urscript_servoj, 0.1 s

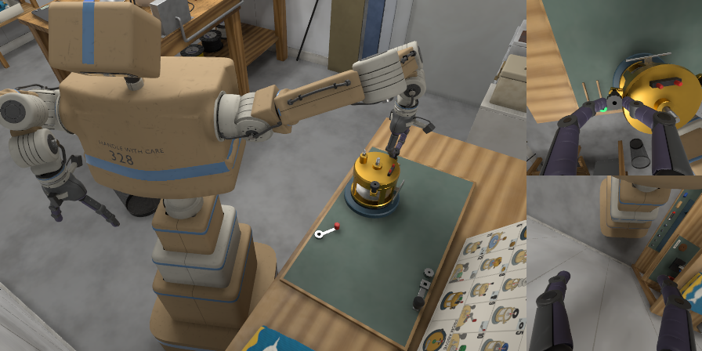R joints 134 13 -95 121 -70 38 114, 265 -101 286, 0 0 -100, 0 100 0, 126, tips 0 -74 146, 0 74 147. L joints -9 117 -143 92 64 25 -118, -147 654 170, 0 0 -100, 85 -53 0, 19, tips 0 19 146, 0 -17 146. Torso joints 486. Base. Camera 727 460 999, -66 -16 -74, -15 98 -8
servoj([2.3437, 0.2222, -1.6617, 2.1186, -1.2146, 0.6556, 1.9847]) # right
rq_move(0) # right
set_thumb([0.000, -0.074, 0.146]) # right
set_index([0.000, 0.074, 0.147]) # right
servoj([-0.1565, 2.0367, -2.4972, 1.6010, 1.1128, 0.4447, -2.0680]) # left
rq_move(216) # left
set_thumb([0.000, 0.019, 0.146]) # left
set_index([0.000, -0.017, 0.146]) # left
set_torso([0.486])
set_base([0.000, 0.000, 0.0000])

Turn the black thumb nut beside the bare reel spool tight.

servoj([-0.1461, 2.0304, -2.5152, 1.5889, 1.1319, 0.4436, -2.1376]) # left
rq_move(208) # left
set_thumb([0.000, 0.022, 0.146]) # left
set_index([0.000, -0.020, 0.146]) # left
set_base([0.000, 0.000, -0.0001])
